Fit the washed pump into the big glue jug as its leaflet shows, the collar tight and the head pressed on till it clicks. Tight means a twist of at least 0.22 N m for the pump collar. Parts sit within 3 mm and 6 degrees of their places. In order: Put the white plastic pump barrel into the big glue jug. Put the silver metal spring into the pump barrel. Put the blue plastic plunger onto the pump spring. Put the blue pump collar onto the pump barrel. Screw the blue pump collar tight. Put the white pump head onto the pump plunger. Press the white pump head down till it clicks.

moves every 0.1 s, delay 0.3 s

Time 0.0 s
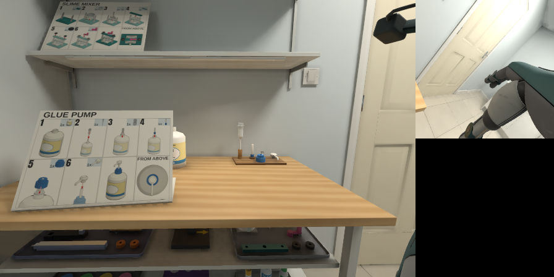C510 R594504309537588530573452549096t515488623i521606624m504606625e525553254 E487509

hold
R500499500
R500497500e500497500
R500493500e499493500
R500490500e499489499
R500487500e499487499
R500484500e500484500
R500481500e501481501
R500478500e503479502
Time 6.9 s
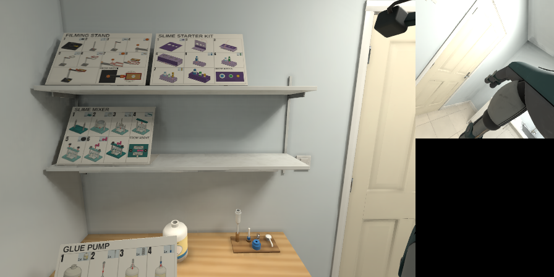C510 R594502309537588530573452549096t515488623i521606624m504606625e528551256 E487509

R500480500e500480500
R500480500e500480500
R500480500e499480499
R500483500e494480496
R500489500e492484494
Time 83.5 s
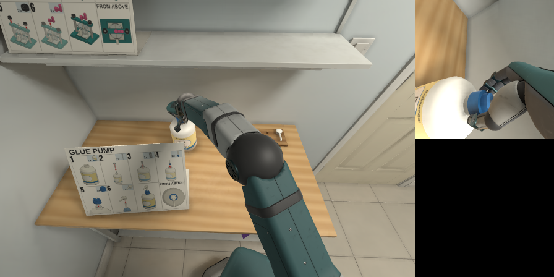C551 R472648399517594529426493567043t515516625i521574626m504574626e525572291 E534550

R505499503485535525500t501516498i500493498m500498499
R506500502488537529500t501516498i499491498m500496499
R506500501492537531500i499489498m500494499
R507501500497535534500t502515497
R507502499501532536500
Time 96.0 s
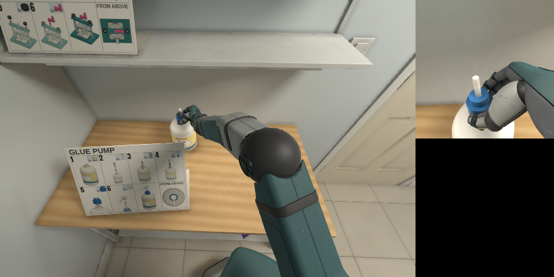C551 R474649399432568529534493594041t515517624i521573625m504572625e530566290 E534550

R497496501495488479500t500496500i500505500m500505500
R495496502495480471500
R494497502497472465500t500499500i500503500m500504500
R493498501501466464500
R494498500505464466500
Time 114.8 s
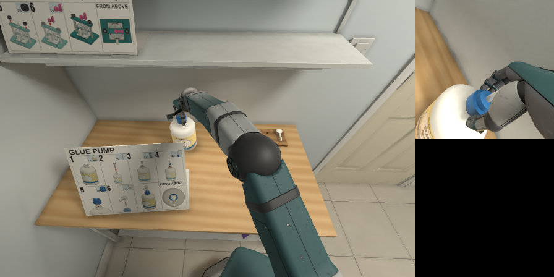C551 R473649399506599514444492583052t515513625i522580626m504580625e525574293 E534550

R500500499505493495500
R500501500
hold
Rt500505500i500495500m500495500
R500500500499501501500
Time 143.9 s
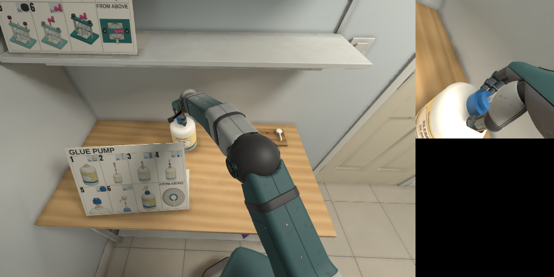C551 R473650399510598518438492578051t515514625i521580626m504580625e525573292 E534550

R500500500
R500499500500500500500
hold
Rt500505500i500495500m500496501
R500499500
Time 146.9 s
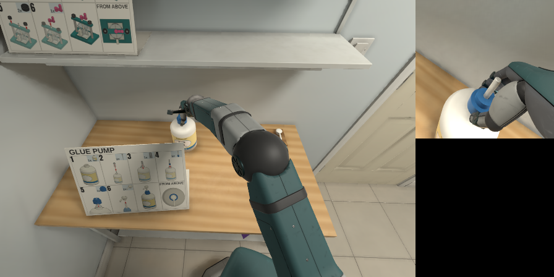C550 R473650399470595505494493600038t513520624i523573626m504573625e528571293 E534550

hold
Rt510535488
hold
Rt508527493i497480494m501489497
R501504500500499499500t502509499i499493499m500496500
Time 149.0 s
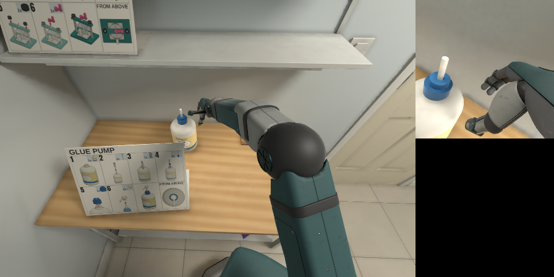C551 R500649400476596517497482598060t515509624i521585625m504584625e540562289 E534550

R551518505505494484500
R551519506504494484500
R552519506504494484500
R552518505504494483500
R551518505503495483500
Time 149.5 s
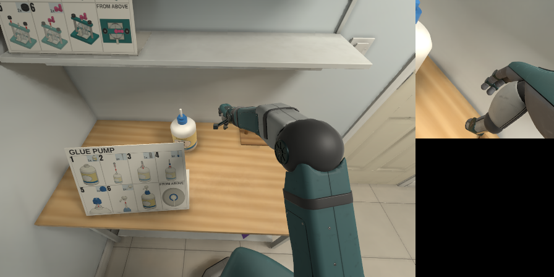C551 R531659404504596527477475594060t515509624i521585625m504584625e548564293 E534550

R551519505503495483500
R551519506502495483500
R552519505502495483500
R552518505502495483500
R551519505501495482500
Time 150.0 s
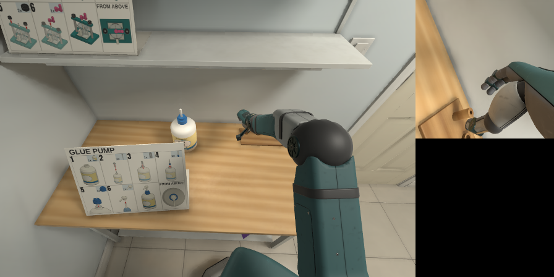C551 R556668407528590533462479590060t515509624i521585625m504584625e557570297 E534550

R550519505500495483500
R547518505500496484500
R542515504500496486500
R532511503500497489500
R521507501500498493500
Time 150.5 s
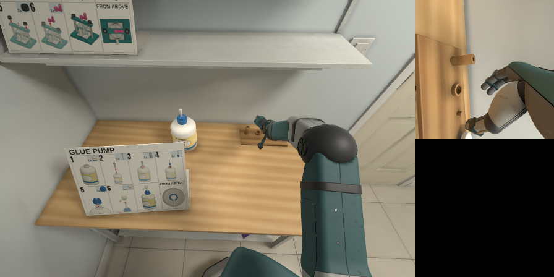C551 R584678410552577538449492585060t515509624i521585625m504584625e567579302 E534550

R511503500500499496500
R504501500
hold
hold
hold
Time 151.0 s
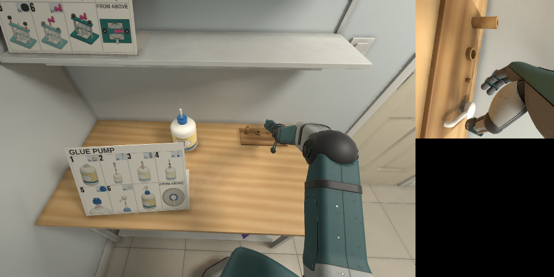C551 R596682411561568540444500583060t515509624i521585625m504584625e571583304 E534550

R506506504500501500500t500506500i500495500m500495500
R511512508
R512514508500502500500i500495500m500495500
R510511507t500504500i500495500m500495500
R507507505t500504500i500495500m500495500
R505505503i500495500m500495500
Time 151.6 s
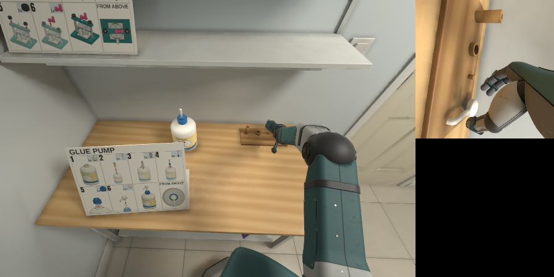C551 R600686413561568539446500584051t515514624i521580625m504580625e572589305 E534550

Rt500504500i500495500m500495500
Rt500504500i500495500m500495500
R500500500t500504500i500495500m500495500
Rt500504500i500495500m500495500
Rt500504500i500495500m500495500
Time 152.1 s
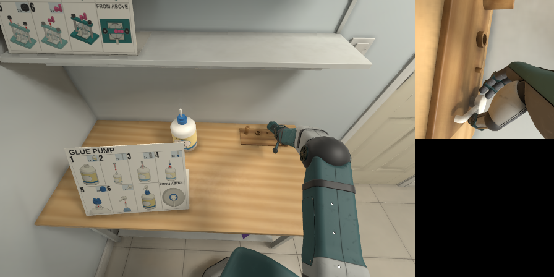C551 R602689415562568539447500585039t515519624i521573625m504573625e573592307 E534550

Rt500504500i500495500m500495500
Rt500499500i500495500m500495500
Rt500503499i500498499m500499499
R500499500t501511498i499495498m500498499
R500492500t501519496i499491497m500497498
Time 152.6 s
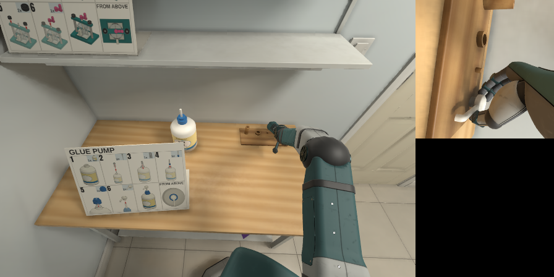C551 R602689415562568539447500585029t515522624i521567626m504566626e573592307 E534550

R499482500t501519495i499489497m500495498
R493472498i500488497m500494498
R484466497500498500500i500487497
R470468496500496500500t501511498i500490498m500496499
R457474494500494500500
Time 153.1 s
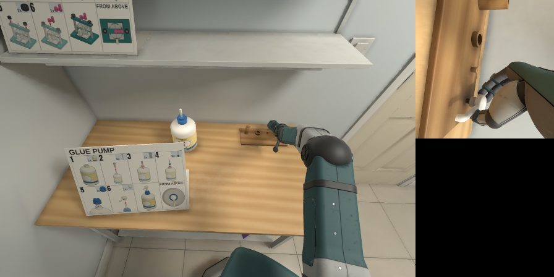C551 R601682415562568539446500584026t515525624i521567625m504565625e572587305 E534550

R450477493500493500500
R449478492500492500500t502514497i499490497m500496499
R449478492499492500500t502516496i499489496
R449479493499492500500t502518495i499487496m501495498
R448479493500492500500
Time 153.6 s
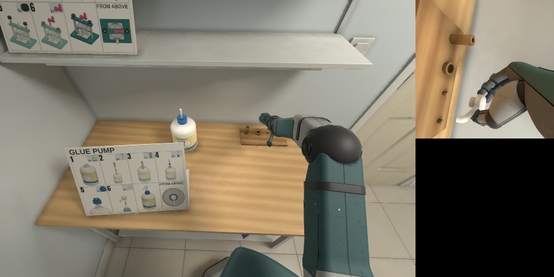C551 R581668412557568546438500578026t515525624i522566626m504565625e563573299 E534550

R448478493500492501500
R448477493500492501500t502515496i499489496
R449478493500492500500t502517495i499487496
R449479493500492500500
R448479492500492500500
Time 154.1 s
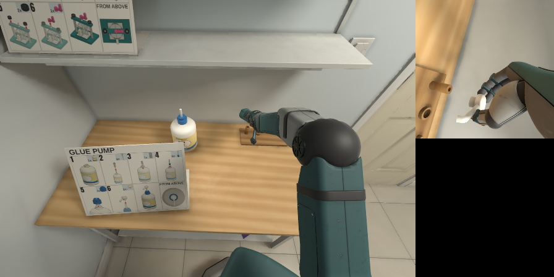C551 R554657409550568554427500568025t515525624i522566625m504564625e553563292 E534550

R448478492499492500500
R448478493500492500500
R448479493500492500500
R447480492500492500500
R447479492500492500500
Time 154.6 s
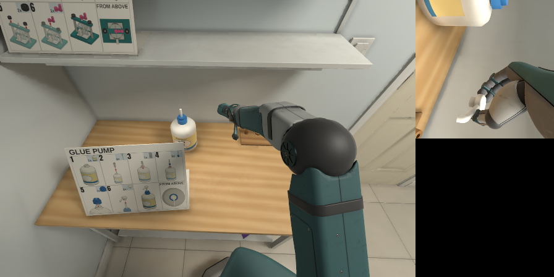C551 R526645405541568560417500556025t515525624i522566625m505564625e544558286 E534550

R447480492500492500500
R447481491500492500500
R447483491500492500500t503517496
R450485492500492500500
R455488492500493500500
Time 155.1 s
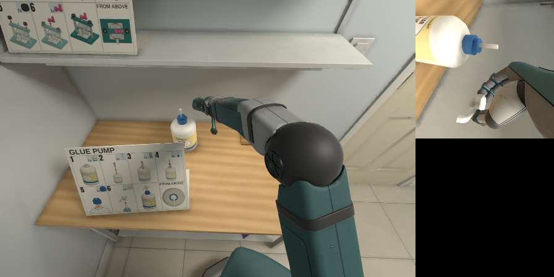C551 R495633401530568567409500541025t515525624i522566625m505564625e535556282 E534550

R466492493500495501500
R477496495500497501500
R488499498
R496500499500499500500
hold
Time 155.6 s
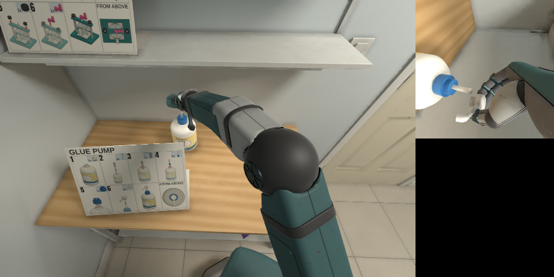C551 R474627398523568569405500532025t516525624i522566625m505564625e529558281 E534550

R500499499
hold
hold
R500501500500501501500
R500502501501501503500
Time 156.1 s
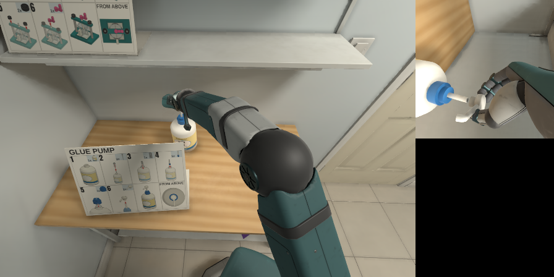C551 R473627397523568570405500531025t516525624i522566625m505564625e528558281 E534550

R500502501501502503500
R501502501500502503500
R501502501
R500502500
R500502500
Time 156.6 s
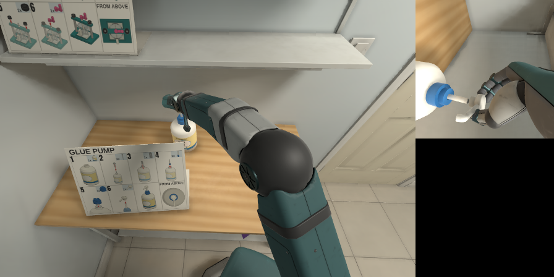C551 R473628398522569569406496533025t516525624i522566625m505564625e528559281 E534550

R500503500
R500503500
R500502499
R500502499
R500502500
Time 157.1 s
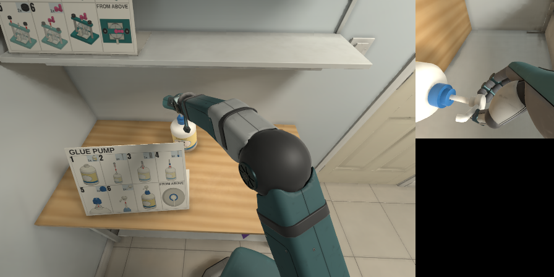C551 R473630398521569569406496533025t516525624i522566625m505564625e528559282 E534550

R500502500
R500502500
hold
hold
R500503500
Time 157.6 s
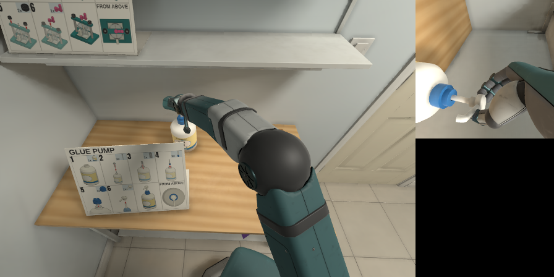C551 R473630398521569569406496533025t515525624i522566625m505564625e528559282 E534550

R500505500
R500505500
R500505500
hold
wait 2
Rt502509498i499493498m500498499
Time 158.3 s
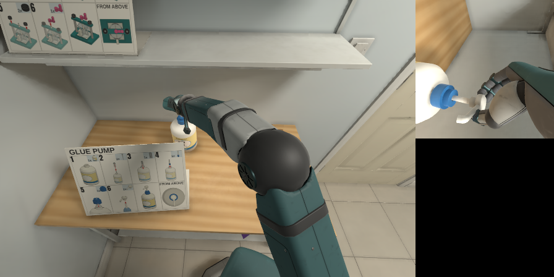C550 R473631398521569570406496533025t515525624i522566625m504565625e528559282 E534550

Rt499500500i500499500m500499500
Rt500498500i500502500m500502500
Rt500496500i500504500m500504500
Rt501490500i500512500m500513500
Rt502487500i500513500m500517500
Rt501492500i500509500m500512500
R501500500t500498500m500504500
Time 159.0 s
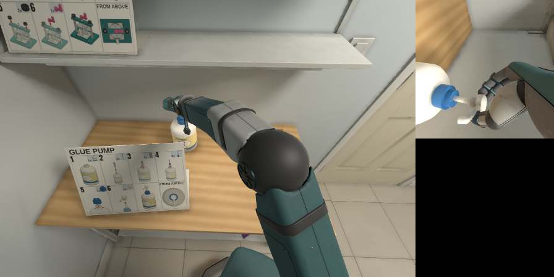C551 R473632398521569569406496533036t514520624i522571625m504570625e528560282 E534550

Rt500501500i499501500
R500500500i499500500
hold
R500499500
R500495500
R500488500
R505484499
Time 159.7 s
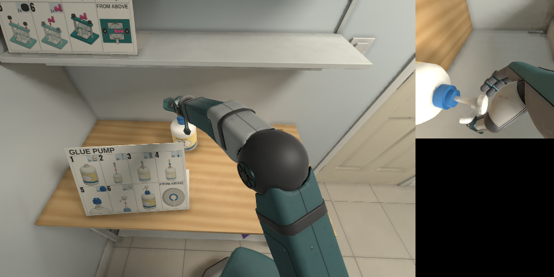C551 R473632398521569569406496533052t515513624i521580625m504580625e528560282 E534550

R514484497498501499500
R519488496497502498500
R518493496497502498500
R513498497
R506503499
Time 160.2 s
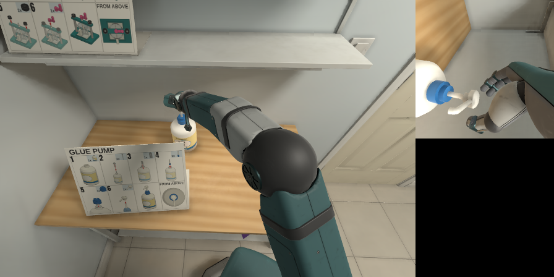C551 R477626397523570568406497535052t515513624i521580625m504580625e531556279 E534550

R502505500
R501507500
R502507499
R503509499499500499500i501500500
R504510499
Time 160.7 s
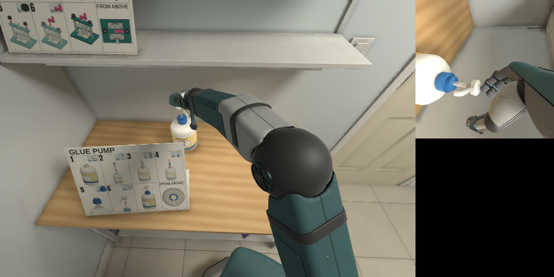C551 R481626396525570566407499536052t515513624i521580625m504580625e532555279 E534550

R504512499
R504513500
R504513500498500499500i503497500
R503513500i504496500
Ri505495500
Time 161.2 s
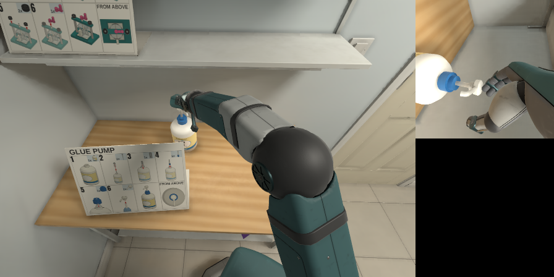C550 R482627396525570567407498536054t515513624i518583625m504580625e532555279 E534550

Ri506494501
Ri506494501
Ri507493501
R504512501i507492501
R505510500
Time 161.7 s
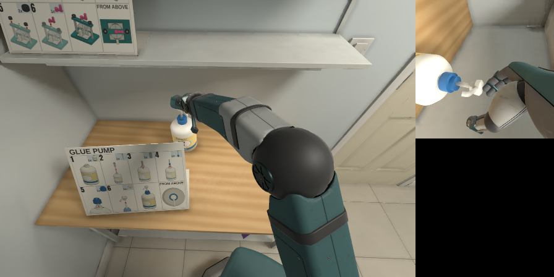C550 R482628395524570568407497537054t515513624i517583625m504580625e532555279 E534550

R505511499i506493500
R504512499
R504512499
Ri506492500
hold
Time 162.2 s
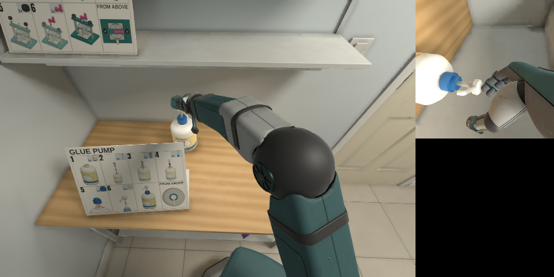C550 R482628395524569568407497537053t515513624i520582626m504580625e532554279 E534550

Ri506491499
hold
R502510500i505490499
R500506503
R498502504i504497501
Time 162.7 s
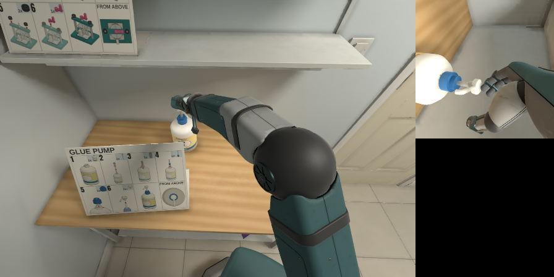C550 R482628395524569568407496537052t515513624i522579625m504580625e532554279 E534550

R498498503i503500501
R498496503i502503501
R499493502i500505501
R501493500498501500500i498505500
R502495499496504503500i496504500
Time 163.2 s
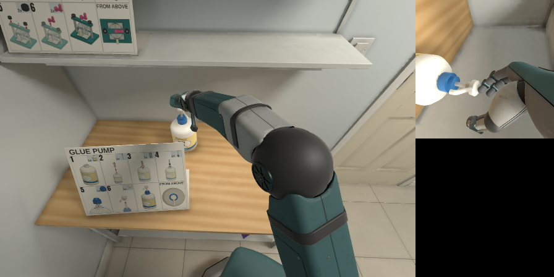C551 R481626395525571566407499536049t515513624i526573625m504580625e532555279 E534550

R502499499494508508500
R503500498490512512500i497502499
R504500497487515514500i499501499
R505500497486517516500i499501500
R506502496486519516500
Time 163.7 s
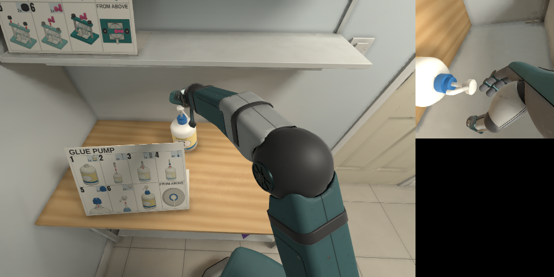C551 R482625395524577558410495544052t515513624i522579626m504580625e532555279 E534550

R506503495486519516500
R507503495486520516500
R507505494486521516500
R507507493486521516500
R507508492487521515500
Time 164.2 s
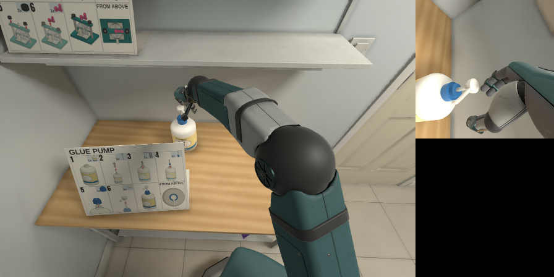C551 R484626392513595529433487573052t515513624i521581625m504580625e534555280 E534550

R506509492488520514500
R506509492489519512500
R505507494491516510500
R504505495494511507500
R500504496496506504500
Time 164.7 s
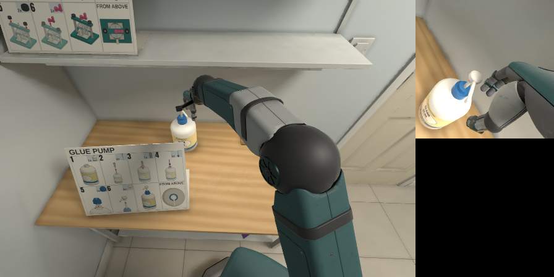C551 R486630387492600504470494595052t515513624i521581625m504580625e535555280 E534550

R495502495
R492500493500499500500
R491499492500498500500
R490500493500498500500
R489500494500497500500
